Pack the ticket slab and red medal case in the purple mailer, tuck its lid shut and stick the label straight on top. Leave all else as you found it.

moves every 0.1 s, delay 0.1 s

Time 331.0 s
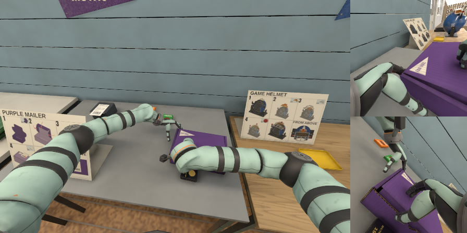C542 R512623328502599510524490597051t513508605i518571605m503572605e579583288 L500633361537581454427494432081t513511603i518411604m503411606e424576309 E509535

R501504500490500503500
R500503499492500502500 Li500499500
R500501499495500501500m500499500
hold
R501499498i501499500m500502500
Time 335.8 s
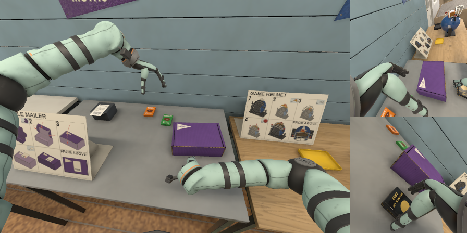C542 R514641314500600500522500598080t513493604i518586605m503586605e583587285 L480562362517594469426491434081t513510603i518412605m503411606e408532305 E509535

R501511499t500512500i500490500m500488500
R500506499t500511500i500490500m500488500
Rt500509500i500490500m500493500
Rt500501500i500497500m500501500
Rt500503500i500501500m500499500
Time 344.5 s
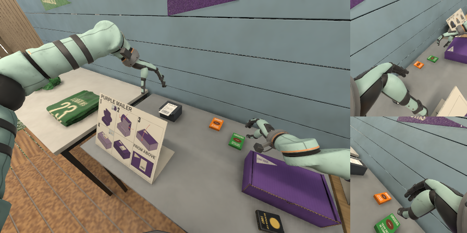C542 R576602339484587547519456588029t513519605i518560605m503560605e630554248 L479562362517594469426491434081t513510603i518412605m503411606e408531305 E509535

B506508514
B506508515
B506508515
B506509515
B506509515
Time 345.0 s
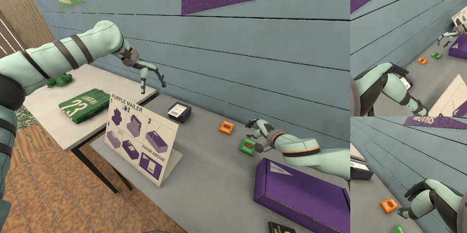C542 R576602339484587547519456588029t513519605i518560605m503560605e630554247 L479562362517594469426491434081t513510603i518412605m503411606e408531305 E509535

B506508514
B506508514
B506508514
B506508514
B505508513
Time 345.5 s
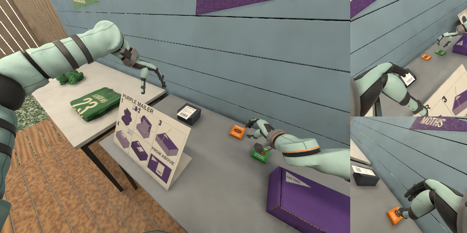C542 R576602339484587547519456588029t513519605i518560605m503560605e630554247 L479562362517594469426491434081t513510603i518412605m503411606e408531305 E509535

B505507512
B505506512
B504506511
B504506509
B504505508
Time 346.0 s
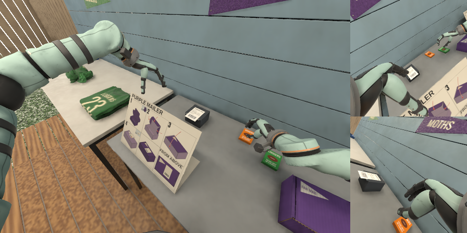C542 R576602339484587547519456588029t513519605i518560605m503560605e630554247 L479562361517594469426491434081t513510603i518412605m503411606e408531305 E509535

B503504508
B502504507
B502503505
B502502504
hold
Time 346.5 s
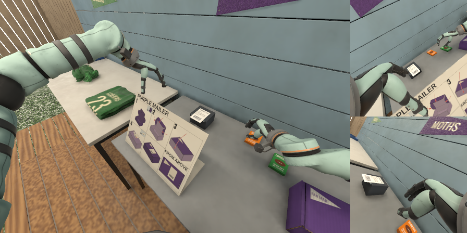C542 R576602339484587547519456588029t513519605i518560605m503560605e630554247 L480562361517594469426491434081t513510603i518412605m503411606e408531305 E509535

hold
hold
hold
hold
B500500499
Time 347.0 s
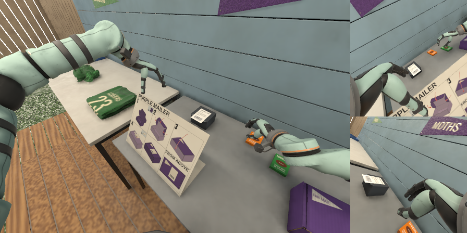C542 R576602339484587547519456588029t513519605i518560605m503560605e630554247 L479562362517594469426491434081t513510603i518412605m503411606e408531305 E509535

B495496491
B490493483
hold
hold
hold
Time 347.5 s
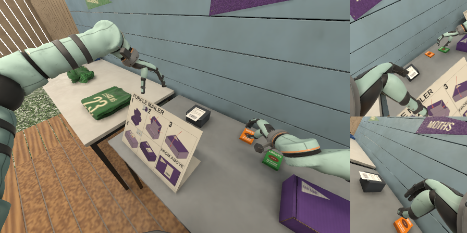C542 R576602339484587547519456588029t513519605i518560605m503560605e629554249 L479561362516594469426491434081t513510603i518412605m503411606e406531306 E509535

hold
hold
hold
hold
hold
